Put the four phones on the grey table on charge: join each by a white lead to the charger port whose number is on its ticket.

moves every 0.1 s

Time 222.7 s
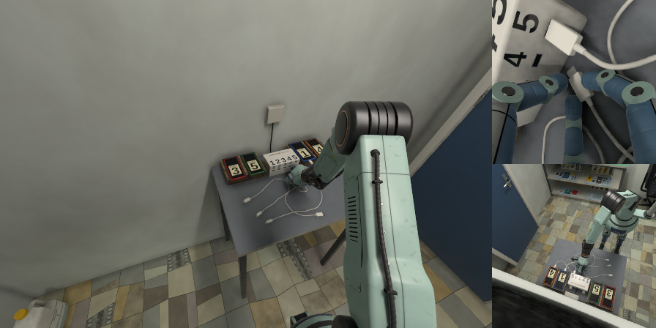C544 R554673408480571568520571432016t500485646i515508647m485508647e555553326

R501499501500494500500t500506496i488494493m511494493
R502500502500489500500t500505497
R502500502500485501500m510496495
R502500503500483501500
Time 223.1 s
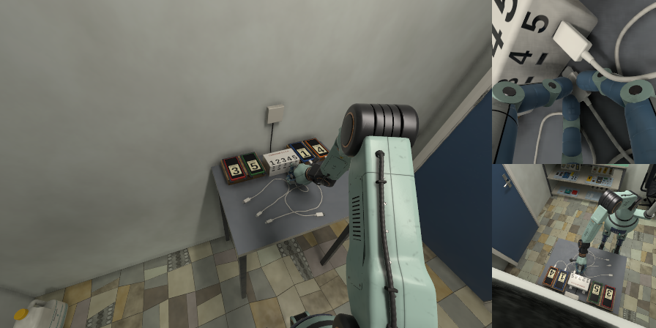C544 R554673408468571563532571437010t500490643i514504645m486505645e559554327

R502500503500483500500t500501500
R501500502500487500500
R501500501500492500500i490498496
R500499501500496500500t500498501i493500497m507499497
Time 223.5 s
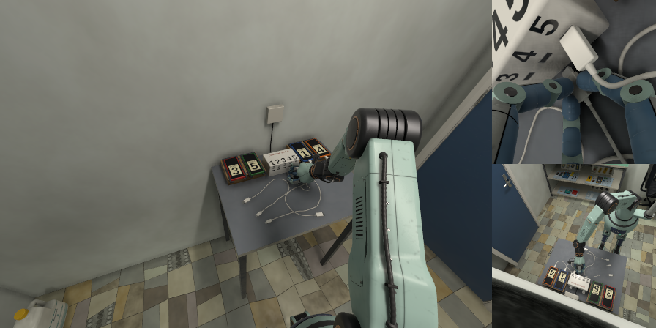C544 R555673409458571557542571443010t500491643i514504645m486505645e563557328

Rt500493503i499503500m501503500
R500499500t500490503i503506501m497505501
Rt500492503i503506502m497505502
R500499500501502501500i503505501m497504501
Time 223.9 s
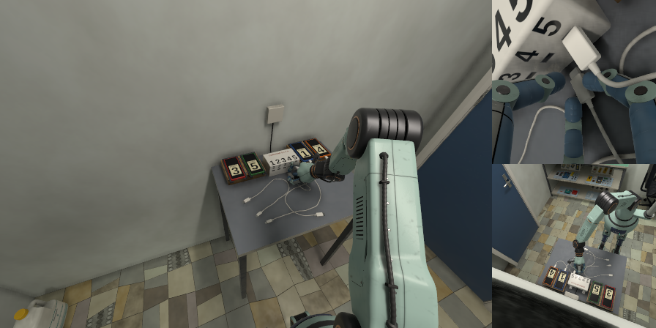C544 R555672409458571557542571443022t500481646i516509647m483509646e564557327

R500499499501505501500t500498501
R500499498502510501500i502502500m500501500
R500499497503514502500
R500500495503516502500i501500500m501499500
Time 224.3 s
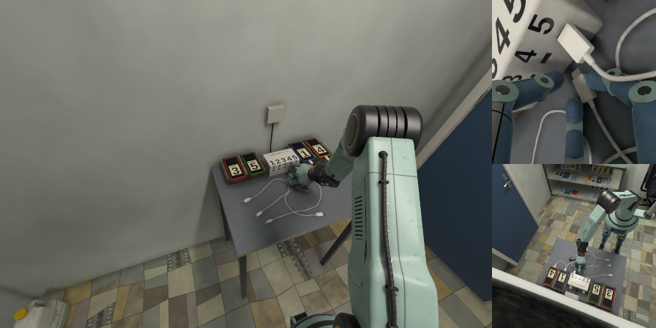C544 R555672408466567566530574440025t500480647i518512647m483511647e562555327

R500500496503516501500i500499500m500499500
R500499497503512500500i499498500
R501500498502508500500
R500500499
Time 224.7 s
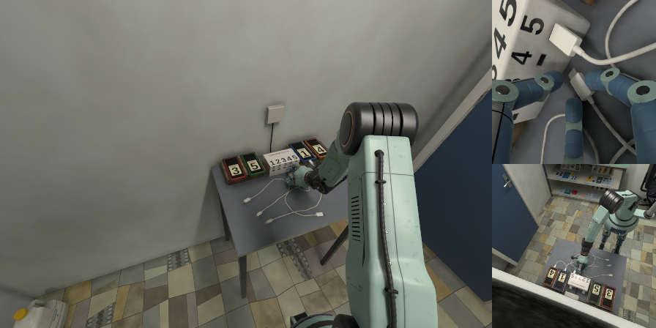C544 R556672407477565573520576438024t500480647i518510647m483510647e558553326

hold
R500500500
hold
R500500500500501500500
R499500500500503500500
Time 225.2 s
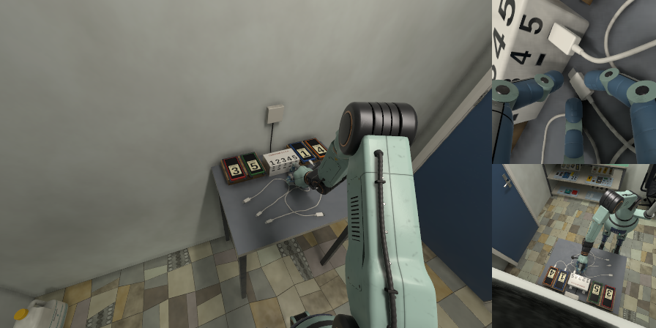C544 R556672407478565573519576438024t500480647i517510647m483510647e558553326

R497500499500506500500
R497500499500507500500
R497501499500507500500
hold
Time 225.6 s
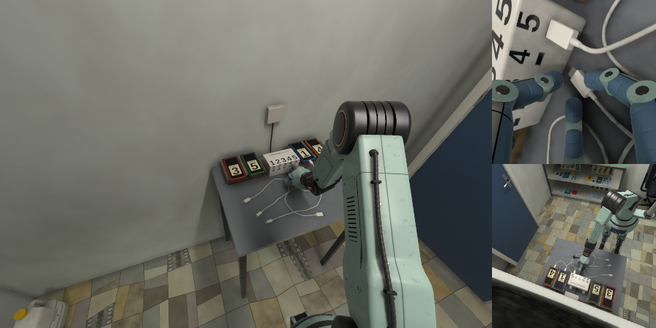C544 R554672407485565575513576437024t500480647i517510647m483510647e555552326

hold
hold
R501501499500502500500
R501502499500503500500
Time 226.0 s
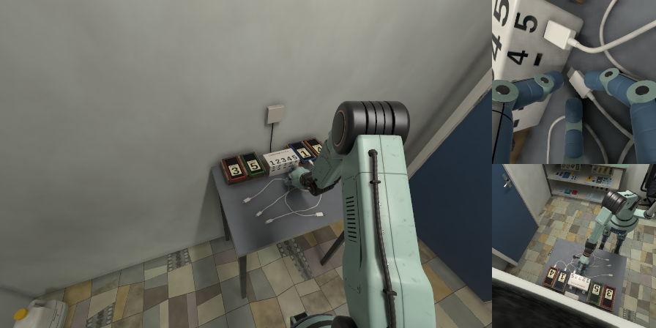C544 R555672406486565575511576436024t500480647i517510647m483510647e554552326

R500504499
R500504499
R500503500
Ri500501500
hold
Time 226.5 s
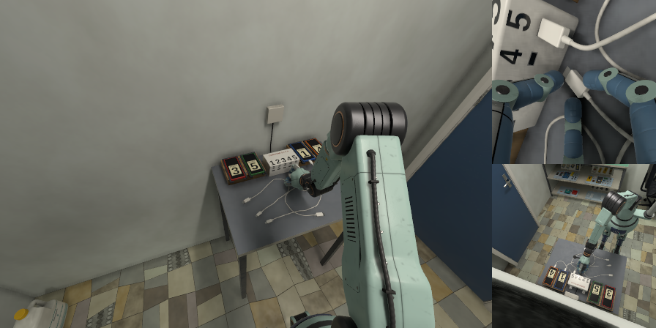C544 R555673406487565575511576436023t500480647i517509646m482509646e554553327

Rt500506500i495499500m505499500
Ri496499500
Rt500506500i496499500m505499500
Rt500501500i499500500m502500500
Rt500504498i494497497m506497497
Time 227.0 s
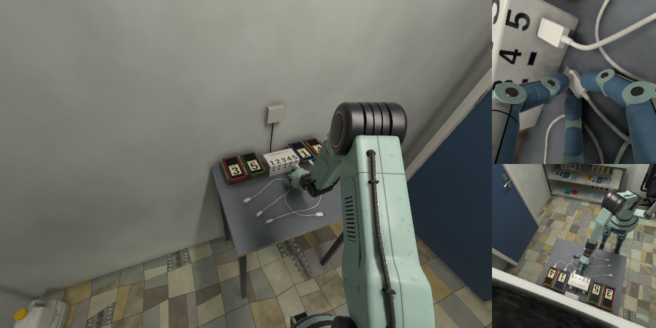C544 R555673406487565575511576436015t500486647i515507647m485508647e554553327

Rt500507496i489495495m511495495
Rt500509496i487494494m513494494
Rm512495494
hold
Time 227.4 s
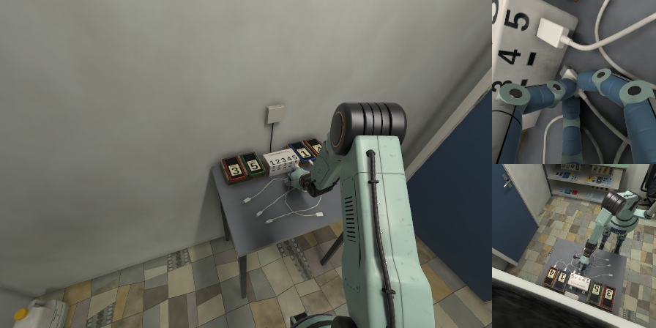C544 R555674406487565575511576436006t500494643i513503646m486504646e554554327

hold
hold
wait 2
R500498500
R500496500
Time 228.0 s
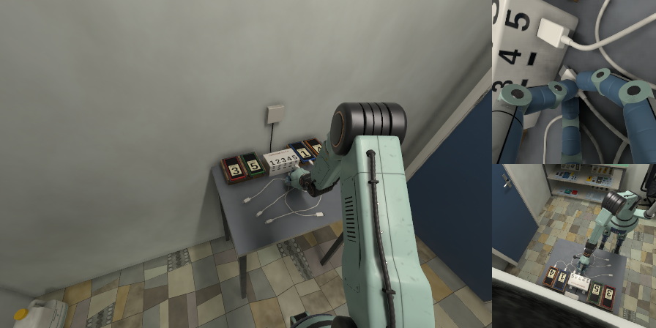C544 R555673406487565575511576436006t500495643i513503646m486503646e554553327

R500495500
R500494500
R500492500
R500491500
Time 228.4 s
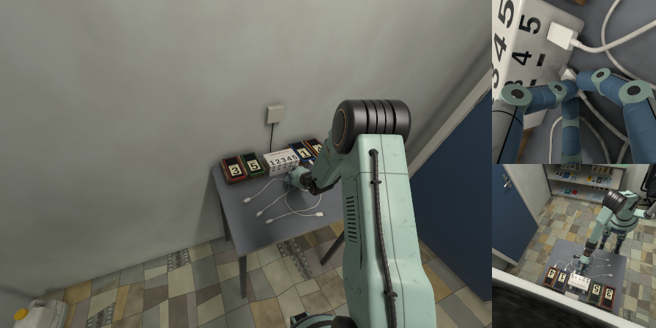C544 R555670406487565575511576436006t500495643i513503646m486503646e553551325

R500491500
R500493500
hold
hold
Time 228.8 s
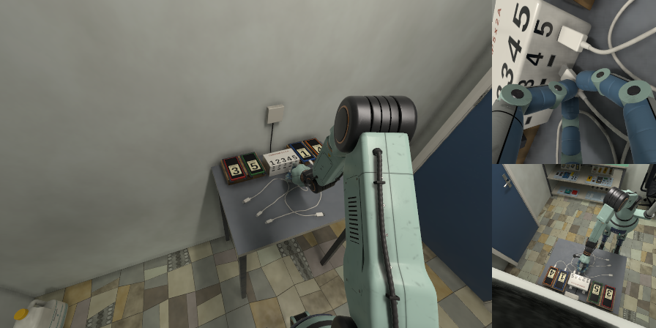C544 R555668406487565575511576436006t500495643i513503646m486503646e553549324

R500500500
hold
R501499500500499500500
R502498500501496500500
R503497500502493500500
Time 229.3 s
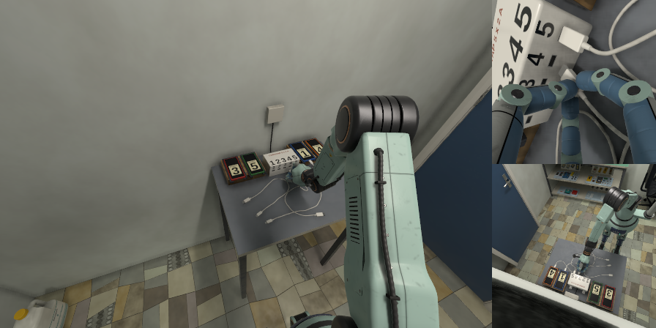C544 R555667406485564575513577437006t500495643i513503646m486503646e554549324

R505496501504490501500
R505496503504489501500
R504497505502493501500
R502498505501497501500
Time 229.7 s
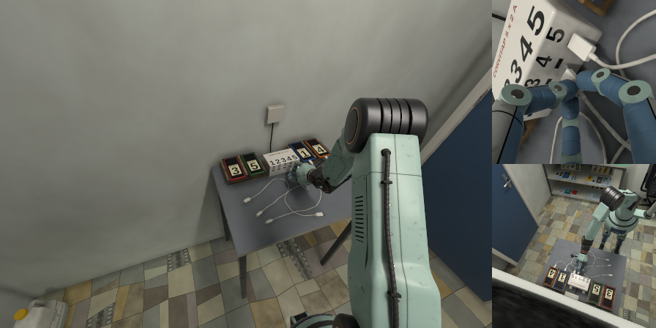C544 R556666407475561575520579443006t500495643i513503646m486503646e559550324

R500500503
R500500501500499500500
R500500500
hold
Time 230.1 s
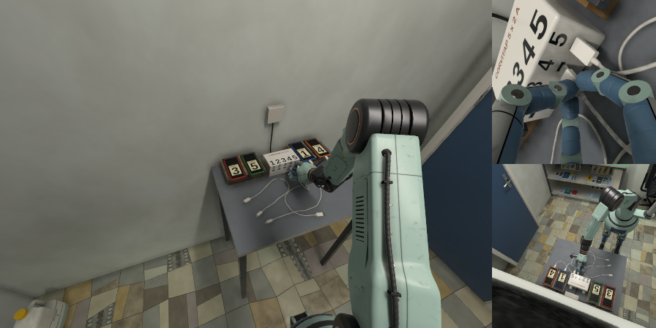C544 R557665408473560575520580443006t500495643i513503646m486503646e560551324

hold
R499500501501501500500
R499500502
R499500502
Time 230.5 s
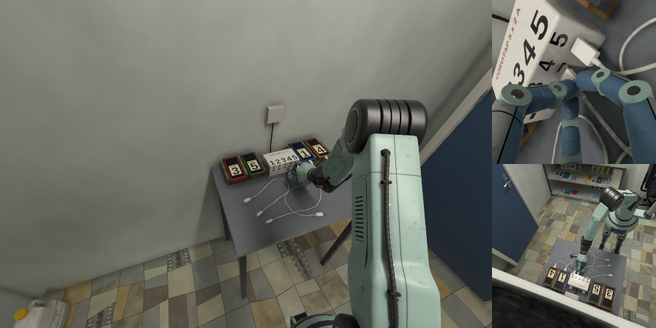C544 R556665409474560576520580444006t500495643i513503646m486503646e559551325

R499500503
R499500503m512498495
R499500503i488497495
R499498504496500498500
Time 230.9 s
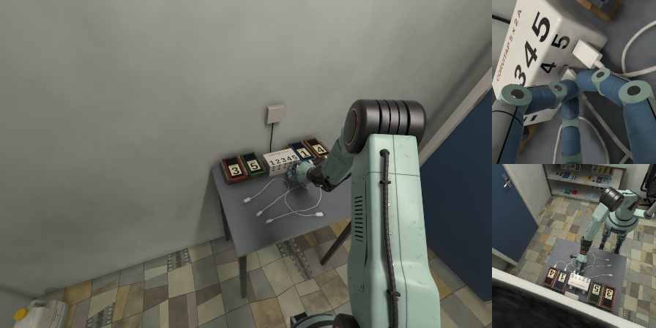C544 R556665410474560576520580444006t500495643i513503646m486503646e559551325

R498497505493500497500
R498499504498500499500
R499503502506500502500m512497495
R500505502510500504500
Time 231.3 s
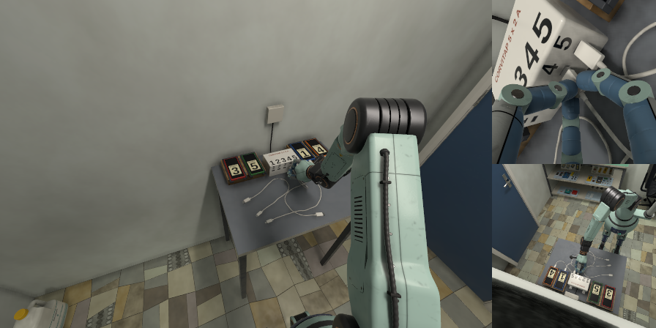C544 R556665410475561575521579442006t500495643i513503646m487504646e558551325

R500504502510500504500
R499501503503500501500
R498498505495500498500
R498496505490499497500
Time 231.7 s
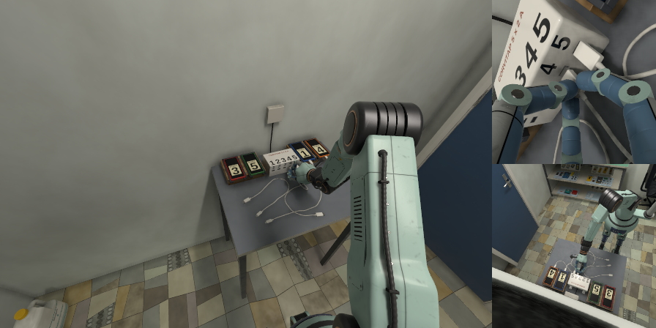C544 R556666410474558577519581445006t500495643i513503646m486504646e559552326

R498496505491499497500
R499499504498500499500
R499502503506500501500
R499503503506500502500
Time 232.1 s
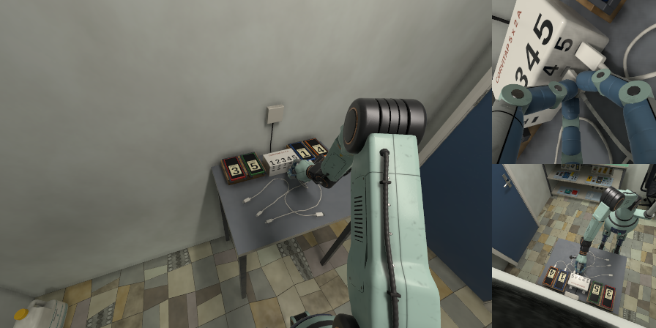C544 R556665410474561575521579442006t500495643i513504646m486504646e558551325

hold
hold
R499502503505500502500
R499504503508500503500
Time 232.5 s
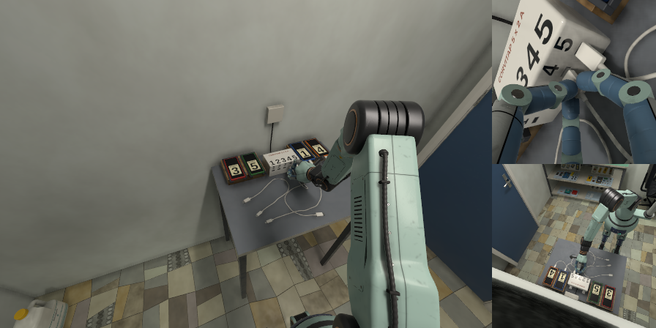C544 R556665410473558577519582446006t500495643i513504646m486504646e559552326

R499502504502500500500
R498498505494500498500
R497496505491500497500
R498496505493500497500
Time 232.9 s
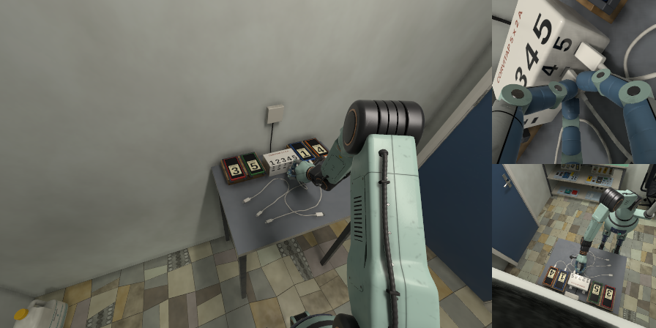C544 R556665411474561575520579442006t500495643i513504646m486504646e558551325

R498499505499500499500
R499502504505500502500
hold
hold
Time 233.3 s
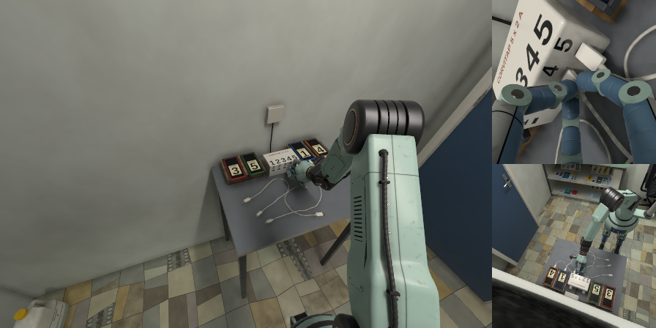C544 R556665411474560576520580443006t500495643i513504646m486504646e558551325

R499501504501500500500
hold
hold
R499500503i488497495
R499499502t500497501i492499497m509499497
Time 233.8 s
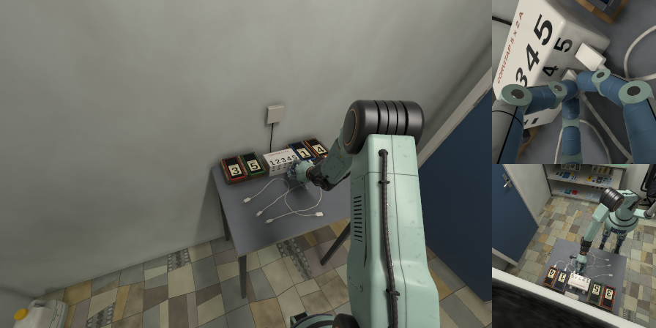C544 R556665411474560576520580444006t500495643i513504646m486504646e559552325

R499499502t500491503i498503499m502502499
R499499500t500487504i502505501m498505501
R501501497499500500500t500489503i503505501m498505501
R502503495497500499500t500501501i500502500m500502500
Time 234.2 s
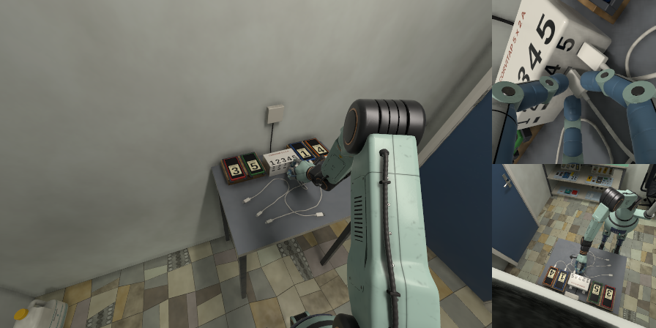C544 R556665410474560576520580444018t500484646i515507647m484508647e559551325

R503504493497500499500t500504499i495499498m505498498
R502503494497500500500t500508497i491496496m509495496
R501502497497500500500t500507496i489494494m512494494
R500500500496500499500t500500501i499499501m502499501
